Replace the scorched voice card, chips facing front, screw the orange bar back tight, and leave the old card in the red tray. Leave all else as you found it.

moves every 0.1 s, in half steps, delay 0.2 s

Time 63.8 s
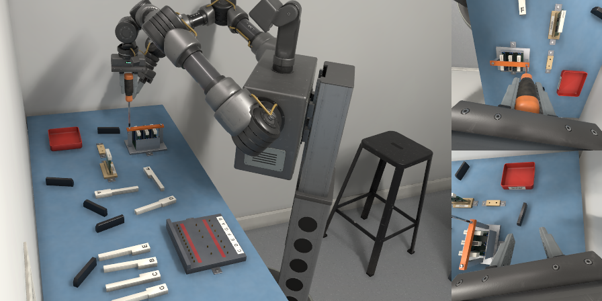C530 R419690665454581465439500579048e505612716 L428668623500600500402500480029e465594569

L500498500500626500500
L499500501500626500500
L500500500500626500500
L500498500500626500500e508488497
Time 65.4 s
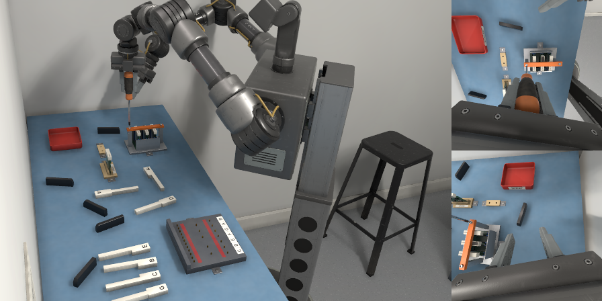C530 R419690665454581464439500579048e505612716 L428667623500600500600500502029e470587569

L500500497500628500500e501496499
L500498497500628500500
L500500497500620500500
L501510499500580500500
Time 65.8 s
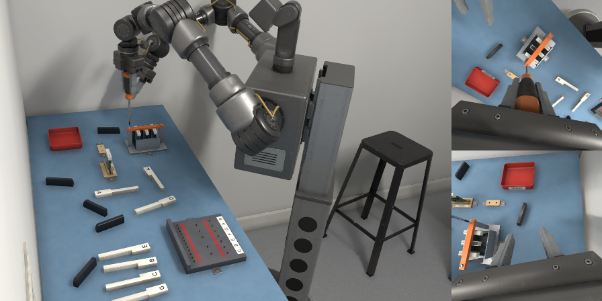C530 R419690665454581464439500579048e505612716 L429667623500600500566500425029e470587568

L501520499500526500500
L500518500500458500500
L499508501500408500500e476526501
L499508501500380500500e470536501
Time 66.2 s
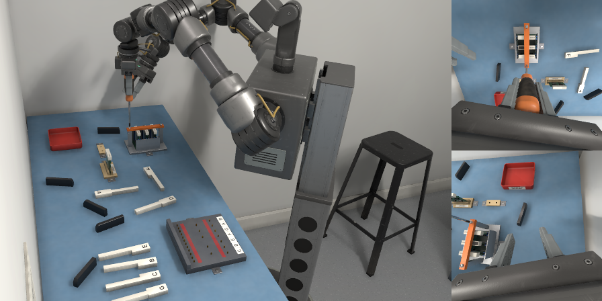C530 R419690665454581465439500579048e505612716 L429668623500600500516500401029e472585568

L499508501501370499500
L499508501501368499500
L500508500501370499500
L500508500501370499500
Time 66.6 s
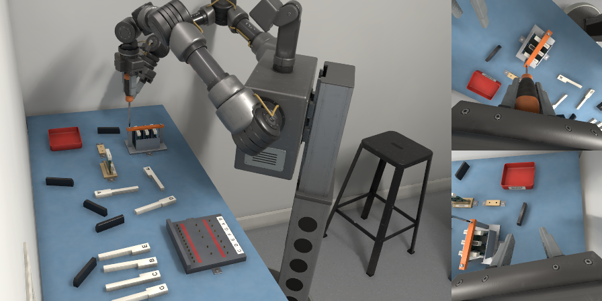C530 R419690665454581465439500579048e505612716 L429668623499600500577500436029e468590569

L500508500501370499500e486518500
L499508501501370499500e493510501
L499508501500370500500e496506501
L499508501500370500500e496506501
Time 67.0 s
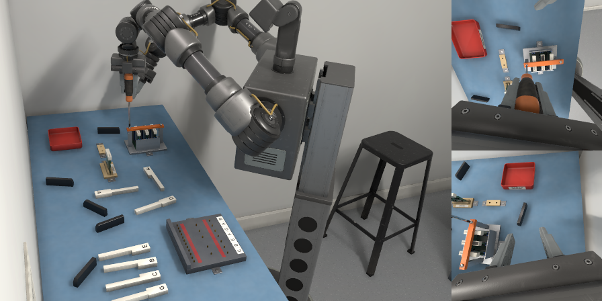C530 R419690665454581465439500579048e505612715 L428668623500600500599500517029e465595570

L499508501500370500500e497504497
L499508501501368499500e497504497
L499508501501370499500e494504497
L500508500500370500500e496502496
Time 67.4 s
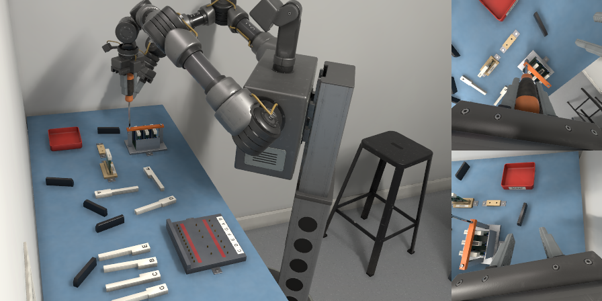C530 R419690665453581465439500579048e505612715 L428668623500600500551500586029e465595570

L500508500500370500500e494502494
L500508500500370500500e494504494
L500508500501370499500e494504497
L500508500501368499500e494504497
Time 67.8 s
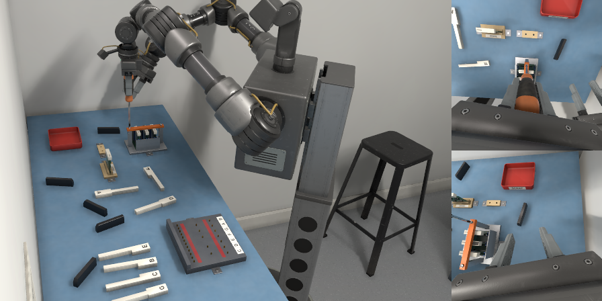C530 R419690665453581465439500579048e505612715 L428668623500600500467500594029e465595570

L500508500500370500500e496504496
L500508500500370500500e496502496
L500508500500378500500e496502496
L500508500500418500500e496504496
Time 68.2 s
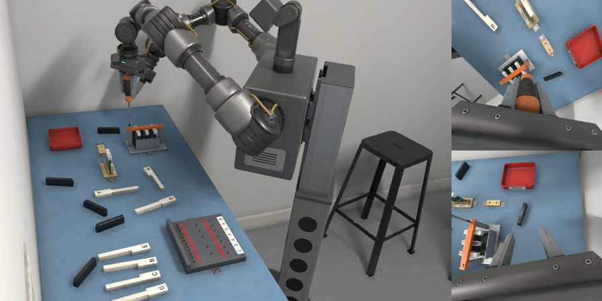C530 R419690665454581465439500579048e505612715 L428668623500600500407500535029e465595570

L499508501500462500500e496504499
hold
hold
hold
